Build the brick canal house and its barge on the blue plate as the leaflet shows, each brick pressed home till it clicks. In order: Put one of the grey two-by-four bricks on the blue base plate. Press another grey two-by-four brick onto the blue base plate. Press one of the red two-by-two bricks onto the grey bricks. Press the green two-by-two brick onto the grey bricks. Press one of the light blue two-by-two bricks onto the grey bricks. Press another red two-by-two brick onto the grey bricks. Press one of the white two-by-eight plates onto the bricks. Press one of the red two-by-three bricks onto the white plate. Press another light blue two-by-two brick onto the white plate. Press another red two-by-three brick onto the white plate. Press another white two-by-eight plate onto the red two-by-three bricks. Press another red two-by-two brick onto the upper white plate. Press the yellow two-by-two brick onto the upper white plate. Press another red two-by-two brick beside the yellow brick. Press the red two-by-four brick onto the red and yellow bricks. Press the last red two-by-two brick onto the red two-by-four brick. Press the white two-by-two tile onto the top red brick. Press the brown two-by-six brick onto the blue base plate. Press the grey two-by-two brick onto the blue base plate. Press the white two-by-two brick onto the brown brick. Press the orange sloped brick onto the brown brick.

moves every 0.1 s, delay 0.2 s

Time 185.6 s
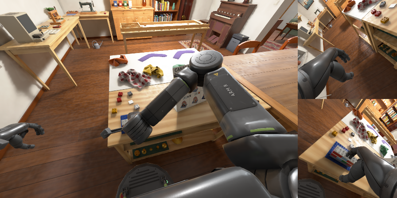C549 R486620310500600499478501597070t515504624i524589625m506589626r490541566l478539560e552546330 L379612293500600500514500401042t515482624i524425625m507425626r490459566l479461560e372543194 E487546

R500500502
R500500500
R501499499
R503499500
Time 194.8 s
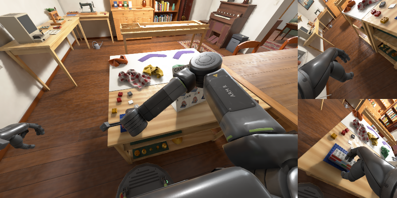C549 R481621318499600500477500597043t515517624i523575624m506575624r490540566l478539560e552547331 L378612293500600500514500401042t515482624i524425625m507425626r490459566l479461560e372543194 E487546

R501490501499500499500
R501491502i500499500m500500501
Rm499498499
hold
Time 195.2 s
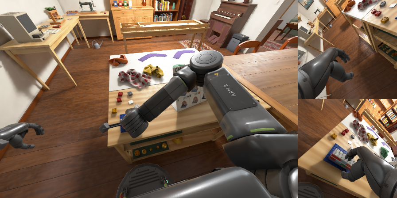C549 R482618316500600500477500597046t515517624i524578626m507579626r490540566l478539560e553545330 L379612293500600500514500401042t515482624i524425625m507425626r490459566l479461560e372543193 E487546

Ri500499499
R502499501t500497500i500502499m500502500
R505498504500504500500t500495500i500505499m500504500
R509497508500508500500i500505500m500504500
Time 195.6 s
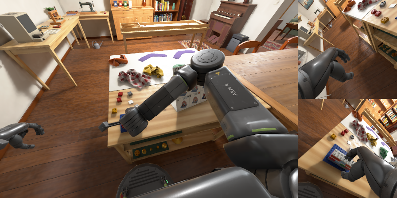C549 R483618317500600500477500597047t515516624i524578625m506578625r490540566l478539560e553544330 L379612293500600500514500401042t515482624i524425625m507425626r490459566l479461560e372543193 E487546

R513498513500513500500
R517499517500516500500
R520500519500518500500
R520499519500519500500
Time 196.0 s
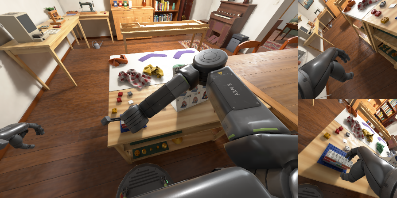C549 R487617321500600500494500600054t515513624i524582625m506581625r490540566l478539560e556545330 L379612293500600500514500401042t515482624i524425625m507425626r490459566l479461560e372543194 E487546

R520499519500519500500
R520500519500518500500
R520500519500518500500
R520500519500519500500
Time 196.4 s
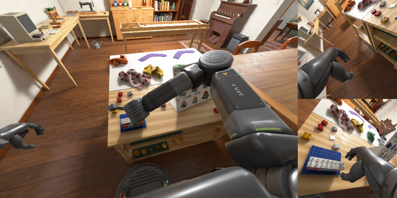C549 R496617330500600500521500598054t515512624i524582625m506581625r490540566l478539560e561546330 L379612293500600500514500401042t515482624i524425625m507425626r490459566l479461560e372543193 E487546

R520499520500519500500
R520500519500519500500
R519500519500519499500e504494499
R520499519500518499500e503489499
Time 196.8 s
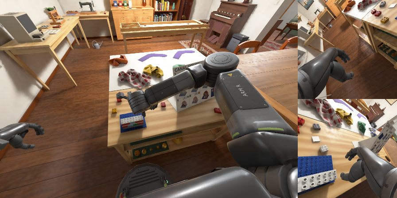C549 R504617338500600499547501588054t515512624i524582625m506581625r490540566l478539560e566547330 L379612293500600500514500401042t515482624i524425625m507425626r490459566l479461560e372543193 E487546

R520498520501518500500e505491499
R520500519500519500500e506498499
R520499519500519500500e504495499
R520500519500518500500e502491499
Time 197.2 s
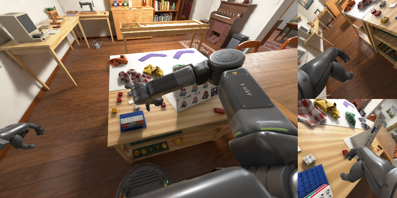C549 R513618347500600499572500569054t515512624i524582625m506581625r490540566l478539560e568544329 L378612293500600500514500401042t515482624i524425625m507425626r490459566l479461560e372544194 E487546

R520500519500518500500e503494499
R519498519501519500500
R520500519500519500500
R520501519500519500500
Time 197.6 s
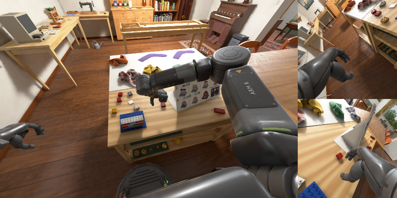C549 R520618354500600500587500550054t515512624i524582625m506581625r490540566l478539560e570542329 L378612293500600500514500401042t515482624i524425625m507425626r490459566l479461560e372543194 E487546

R520504519500518500500
R519510518500518500500
R516520516500515499500
R512527512500511499500
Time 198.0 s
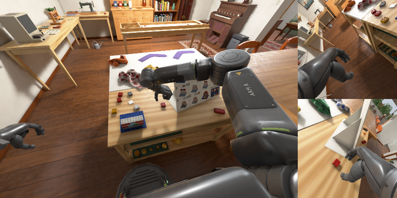C549 R528620362500600499597500524054t515512624i524582625m506581625r490540566l478539560e571545329 L378612293500600500514500401042t515482624i524425625m507425626r490459566l479461560e372543194 E487546

R508526506501506500500
R503518502
R501510500
R501505499500500500500
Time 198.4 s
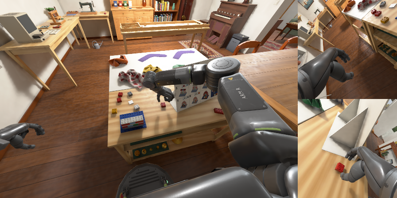C549 R531631365500600500599500514054t515512624i524582625m506581625r490540566l478539560e569551329 L378612293500600500514500401042t515482624i524425625m507425626r490459566l479461560e372543193 E487546

hold
hold
hold
R500507500t500506500i500495500m500495500
R500514501
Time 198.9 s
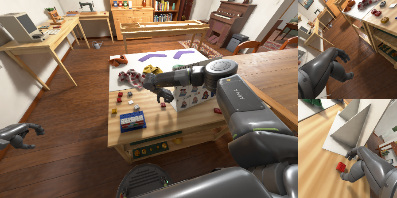C549 R531632365500600500599500514054t515513624i524581625m506581625r490540566l478539560e569552329 L378612293500600500514500401042t515482624i524425625m507425626r490459566l479461560e372543194 E487546

R500517500500501500500i500495500m500495500
R500515500t500504500i500495500m500495500
R500510500i500495500m500495500
R501506499t500503500i500495500m500495500
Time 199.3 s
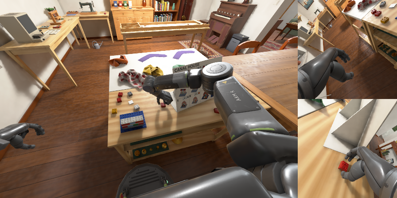C549 R531638366500600500599500513042t515518624i524575625m506575625r490540566l478539560e567556329 L378612293500600500514500401042t515482624i524425625m507425626r490459566l479461560e372543194 E487546

R501502500t500503500i500495500m500495500
Rt500503500i500495500m500495500
Rt500503500i500495500m500495500
Rt500504500i500495500m500495500
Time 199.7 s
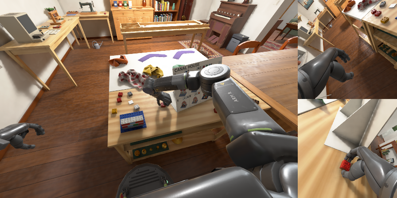C549 R531640366500600500599500513032t515522624i524569625m506569625r490540566l478539560e567557329 L378612293500600500514500401042t515482624i524425625m507425626r490459566l479461560e372543194 E487546

Rt500499500i500495500m500498500
Rt501512498i499495499m500495498r500500499l501500499
Rt503527492i498489496m500489495r500500497l501500497
Rt504537486i497485494m499484493
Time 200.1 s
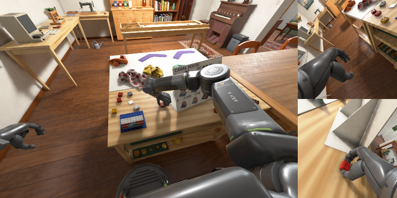C549 R531640366500600500599500513028t515522624i524565626m506565625r490540566l478539560e567557329 L378612293500600500514500401042t515482624i524425625m507425626r490459566l479461560e372543194 E487546

R501498499i497484494m499484493r500500497l501500497
R501488499t504535486i498482493m499482492r500500497l501500497
R500477499500499501500i498481493r500500497
R495470495500494501500r500500497l500500498
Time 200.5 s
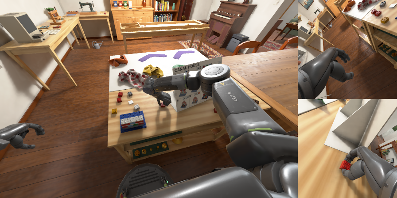C549 R531637366500600500599500513025t515525624i524565625m506565625r490540562l479539555e567556329 L378612293500600500514500401042t515482624i524425625m507425626r490459566l479461560e372543193 E487546

R490470490500488500500i497482494r500500497l500500498
R486475487500483500500
R485484485500481500500t503535486r500501498l500501498
R484490484500481500500
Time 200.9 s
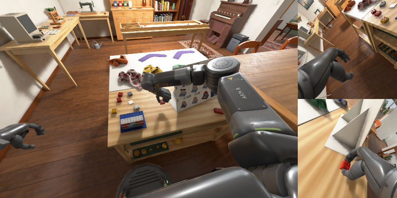C549 R526626362500600500595500532025t515525624i523566625m506565625r490540559l479539553e570549329 L378612293500600500514500401042t515482624i524425625m507425626r490459566l479461560e372543194 E487546

R484492485500481500500
R483492485500480500500r500501499l500501499
R483492485499481500500
R483491484499481500500
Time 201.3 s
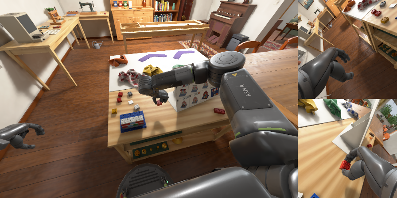C549 R518622355500600500582500558025t515525624i523566625m506565625r490541557l478541552e569545329 L378612293500600500514500401042t515482624i524425625m507425626r490459566l479461560e372543194 E487546

R483491484500480500500r499501499l500501499
R484492484500481501500
R484492485500481501500
R484492485500481500500
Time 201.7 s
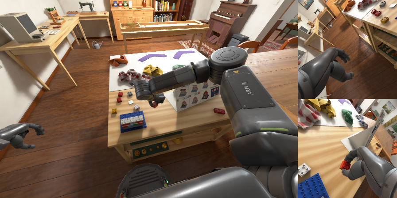C549 R512619349500600500565500576025t515525624i523566625m506565625r490542556l478542551e568541329 L378612293500600500514500401042t515482624i524425625m507425626r490459566l479461560e372543194 E487546

R484492485500481500500
R484492485500481501500
R484492485500481500500
R484492485500480500500
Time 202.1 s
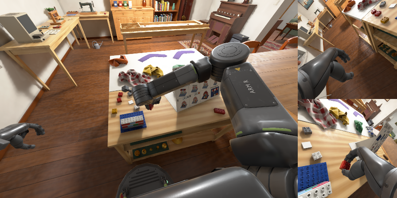C549 R504616343500600500541500591025t515525624i523566625m506565625r490542556l478542551e567538329 L379612293500600500514500401042t515482624i524425625m507425626r490459566l479461560e372543194 E487546

R483491485500480500500e496489499
R483491484499481501500e497488499
R484492484499481501500e495491499
R484493485500481500500e496495500
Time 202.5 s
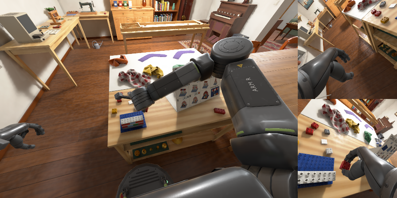C549 R497612336500600500513500599025t515525624i523566625m506565625r490542556l478542551e565533328 L379612292500600500514500401042t515482624i524425625m507425626r490459566l479461560e372543193 E487546

R484495486500481500500e496497500
R486504486499482500500e496502500
R487509488500484501500
R492514492500490501500
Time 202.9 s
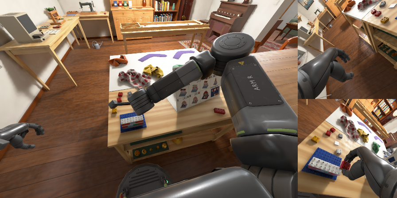C549 R489612329500600500482501598025t515525624i523566625m506565625r490542556l478542551e563533328 L379612293500600500514500401042t515482624i524425625m507425626r490459566l479461560e372543194 E487546

R498515497
R501511500
R501505500
R501502500
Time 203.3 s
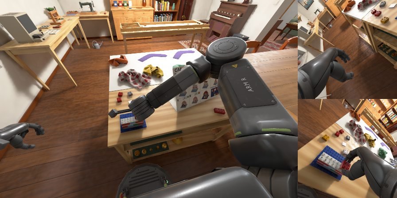C549 R488617328500600500476500597025t515525624i523566625m506565625r490542556l478542551e562537329 L379612293500600500514500401042t515482624i524425625m507425626r490459566l479461560e372543194 E487546

hold
hold
Rt502535487r500501499
hold
hold
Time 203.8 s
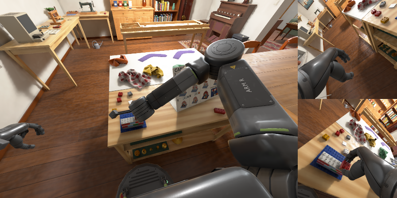C549 R488618328500600500477500597025t515525624i523566625m506565625r490542556l478542551e562537329 L379612293500600500514500401042t515482624i524425625m507425626r490459566l479461560e372543194 E487546

hold
hold
R500501499501499500500
R500502499501498500500
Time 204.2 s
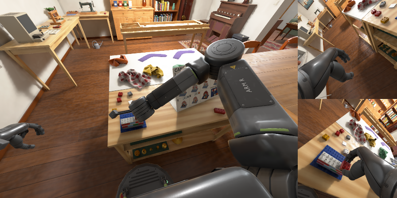C549 R488618328500600500477500597025t513525624i523565625m506565625r490543556l478542551e562537329 L379612293500600500514500401042t515482624i524425625m507425626r490459566l479461560e372543194 E487546

R501503499
R501502500
R501503500
R501504500
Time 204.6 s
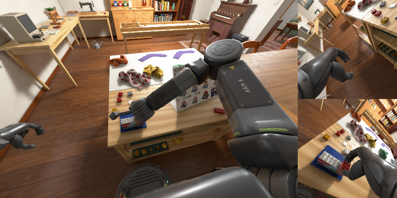C549 R487619328500600500475500597025t513525624i523565625m506565625r490543556l478542551e562538329 L379612293500600500514500401042t515482624i524425625m507425626r490459566l479461560e372543194 E487546

R501507500
R501510500t505535486i499483494
R502512500499499499500
R502514500
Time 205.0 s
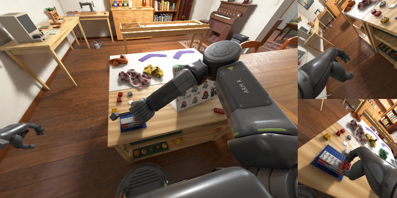C549 R487620328499600501475499597025t513525624i523565625m506565625r490543556l478542551e561539330 L379612293500600500514500401042t515482624i524425625m507425626r490459566l479461560e372543194 E487546

R502515500
hold
hold
R501504499
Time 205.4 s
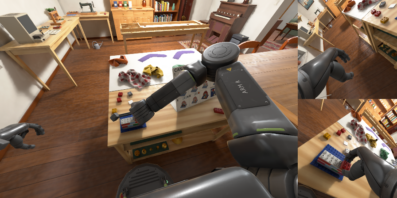C549 R487621328500600501474499597025t515524624i525564625m506564624r490543555l478542551e561540330 L378612293500600500514500401042t515482624i524425625m507425626r490459566l479461560e372543194 E487546

R501499500
R501499500500501500500
R502499501
R501500500500501500500
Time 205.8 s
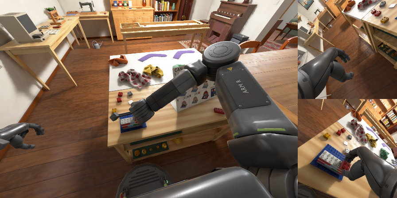C549 R487620328500600501475499597025t514524624i525564625m506564624r490543555l478542551e561539329 L379612293500600500514500401042t515482624i524425625m507425626r490459566l479461560e372543193 E487546

R500501500
R501501499
R502501499
hold
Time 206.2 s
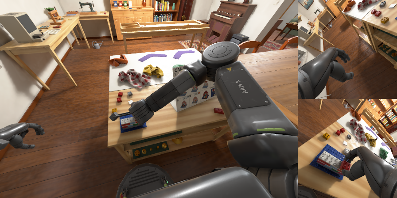C549 R487621328500600501476499597025t514524624i525564625m506564624r490543555l478542551e561539330 L379612293500600500514500401042t515482624i524425625m507425626r490459566l479461560e372543194 E487546

R501502500
R501506500
R502511500t505536486i496483494
R502513500
R502515500
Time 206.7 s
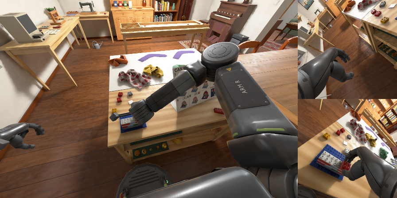C549 R487621328500600501476499597025t514524624i524564625m506564624r490543555l478542551e560540330 L378612293500600500514500401042t515482624i524425625m507425626r490459566l479461560e372543194 E487546

hold
hold
hold
hold
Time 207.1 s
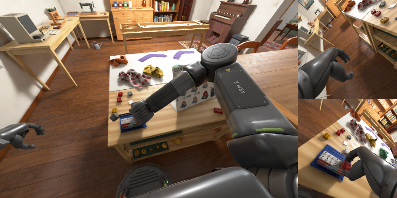C549 R487621329499600501476498597025t513523624i523563624m506564623r490543555l478542551e560540330 L378612293500600500514500401042t515482624i524425625m507425626r490459566l479461560e372543195 E487546

R502507500t502520495i499492498m500492498
R501502500t500501500i500500501m500499500
R500501500t500499500i500501500m500501500
R501499500t500499500i500501500m500501500
R501489500t500499500i500502500m500502500
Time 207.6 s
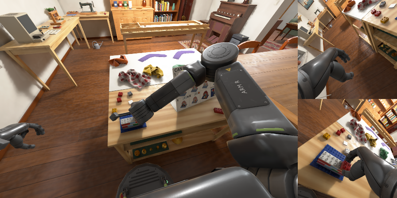C549 R487621328500600501476500597029t513521624i523565625m506565624r490543555l478542551e560540330 L379612293500600500514500401042t515482624i524425625m507425626r490459566l479461560e372543194 E487546

R499479501t500498500i500503500m500502500
R489478506t501494500i500509500m500509501r500499504l500499503
R477483512t502491500i500514500m500514501r500499503
R465495519500501500500t502493500i501512500r500498507l501498506
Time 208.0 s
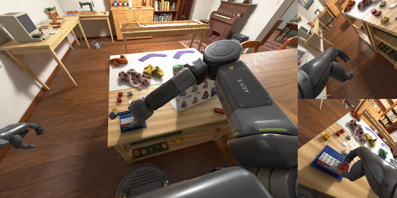C549 R486616328500600500476500597033t513519624i523567625m506567624r490543556l478542551e560536329 L379612293500600500514500401042t515482624i524425625m507425626r490459566l479461560e372543194 E487546

R458504524t501497500r500499504l501499503
R455511525500501500500l501498503
R455514525500501501500m500501500r500500502l501499503
R455516525500502501500
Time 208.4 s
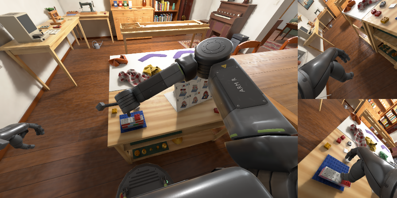C549 R469615338501600500477500597054t515512624i524581625m506580625r490541562l478540556e547538329 L379612293500600500514500401042t515482624i524425625m507425626r490459566l479461560e372543194 E487546

R457518524r500500502
R463521520r500500502l500500501e464529491
R471523516e475537492
R484521510e485534494
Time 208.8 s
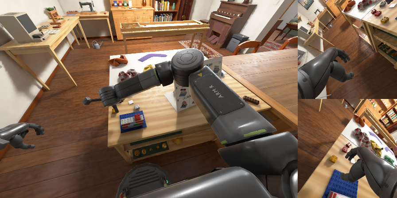C549 R452622347501600500479501598054t515512624i524581625m506581625r490541564l479539559e531548326 L379612293500600500514500401042t515482624i524425625m507425626r490459566l479461560e372543194 E487546

R495517504e493524496
R500509501e498515498
R501505500e499512499
R502502500
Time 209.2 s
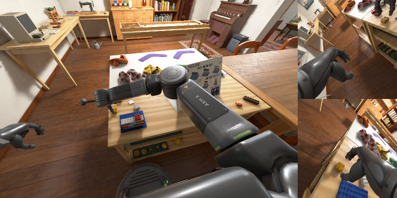C549 R446630351500600500479500598054t515512624i524581625m506581625r490541566l479539559e527559324 L379612293500600500514500401042t515482624i524425625m507425626r490459566l479461560e372543194 E487546

R501500500500501500500
hold
hold
R501507500500501500500t500503500i500497500m500498500e499511498
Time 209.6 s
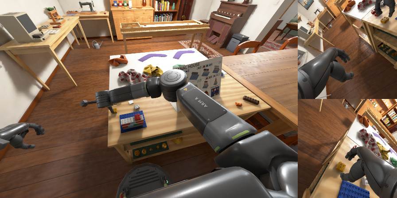C549 R445631351500600500480500598054t515512624i524581625m506581625r490541566l479539559e527560324 L379612293500600500514500401042t515482624i524425625m507425626r490459566l479461560e372543194 E487546

R501514500500502501500t500505500i500495500m500495500e499522496
R501517500t500505500i500495500e499526495
R501514500501501500500t500504500i500495500m500495500e499522494
R501511500t500504500i500496500m500495500e499518495
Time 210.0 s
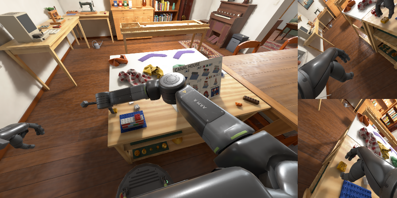C549 R445635351500600500481500598047t515515624i524577625m506578625r490541566l479539559e528567323 L379612293500600500514500401042t515482624i524425625m507425626r490459566l479461560e372543194 E487546

R501506499t500504500i500496500e499513496
Rt500504500i500496500m500495500e500509498
Rt500504500i500496500m500496500
R501500500t500504500i500496500m500496500
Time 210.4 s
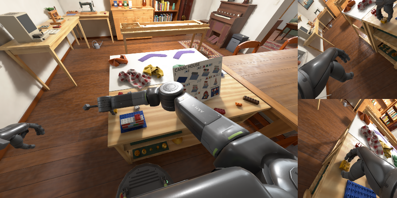C549 R445640351500600500482500598037t515520624i524572625m506572625r490541566l479539559e528573321 L379612293500600500514500401042t515482624i524425625m507425626r490459566l479461560e372543194 E487546

Rt500504500i500496500m500496500
Rt500504500i500496500m500496500
Rt500501500i500501500m499500500
Rt501514497i499495499m500495498r500500499l500501499
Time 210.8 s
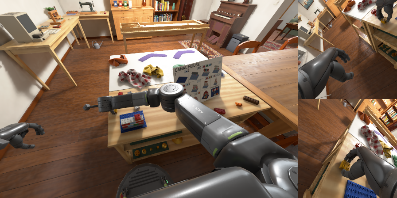C549 R445639351500600501482500598029t515523625i524568625m506567625r490541566l479539559e528573321 L379612293500600500514500401042t515482624i524425625m507425626r490459566l479461560e372543194 E487546

Rt502527491i498488496m500488495r500500497l501500498
R501498499t504535486i498482494m500483493l501500497
R501489499r500500497l501501497
R503478499t503534486i498481494m498481492r500500497l501500497
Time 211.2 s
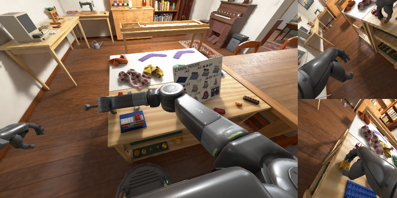C549 R445639351500600500482500598026t515527624i524567625m507567625r490541563l479539557e528573321 L379612293500600500514500401042t515482624i524425625m507425626r490459566l479461560e372543193 E487546

R510467494l500500498e512487508
R519462487500499500500r500500497l500500498
R528463480500498500500
R534468476499497500500t504534486r500501497l500501498
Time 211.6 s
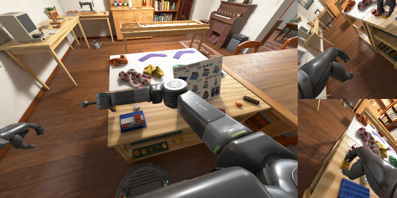C549 R449627348500600501481499598025t515526624i524567625m505567625r490541560l479539554e534568325 L379612293500600500514500401042t515482624i524425625m507425626r490459566l479461560e372543193 E487546

R538471473499497500500
R539473472499497500500
R539475471500497499500i497482494m500482493r500501498l500501499
R539478471500497499500
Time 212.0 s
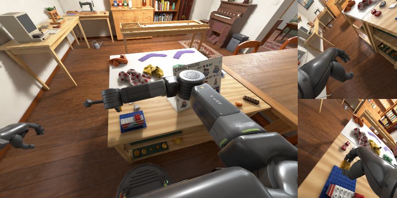C549 R464615337499600501477499597025t515526624i524567625m505567625r490541557l478540552e548561329 L379612293500600500514500401042t515482624i524425625m507425626r490459566l479461560e372543193 E487546

R536487474499497500500
R530498479499497500500e523503499
R518507487
R506511495
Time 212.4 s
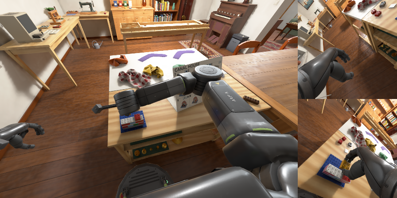C549 R478609327499600501473499596025t515526624i523567625m506567625r490542556l478541551e560559330 L379612293500600500514500401042t515482624i524425625m507425626r490459566l479461560e372543194 E487546

R501510499
R500505501
R501502500
hold
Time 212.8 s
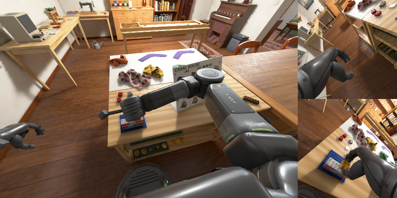C549 R480613325500600501473499596025t515526624i523567625m506567625r490542556l478541551e561561329 L379612293500600500514500401042t515482624i524425625m507425626r490459566l479461560e372543194 E487546

hold
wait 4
R501503500
R502506500
R502509500499499500500
